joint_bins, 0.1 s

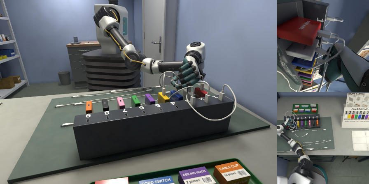R joints 42 22 56 -56 -94 15, 453 -586 144, -71 -54 -45, 56 -82 10, 0, tips 17 36 105, 19 56 107, 6 45 63, -10 43 56, -22 41 51. Torso joints 335. Base. Camera 478 -1118 347, -25 89 -39, 96 26 -2

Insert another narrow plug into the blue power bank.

129 128 126 128 129 129 0 128 128 128 128 128 128 128 128 128 128 128 128 128 128 128 128 128 128 128
